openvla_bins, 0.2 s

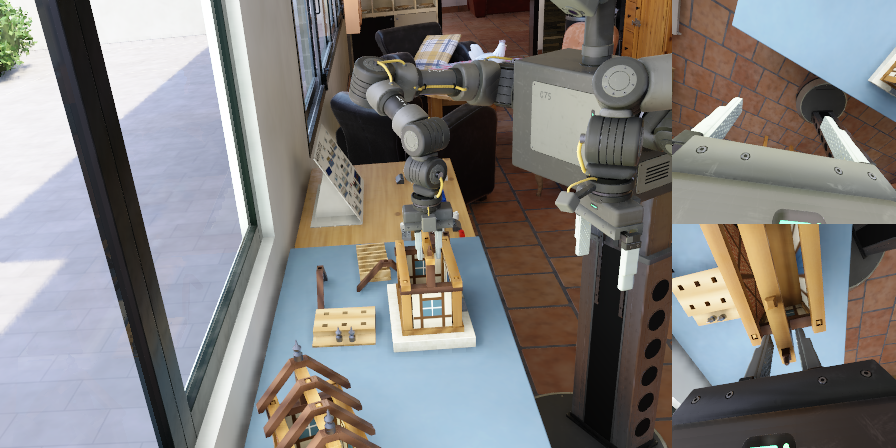R 219 69 1549, 10 90 42, 100 -8 -6, 32. L 429 64 1054, 10 90 43, -21 -40 89, 110. Base. Camera 978, -10 -90 -42

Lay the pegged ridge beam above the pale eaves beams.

128 128 128 128 128 128 79 128 128 128 128 128 128 255 128 128 128
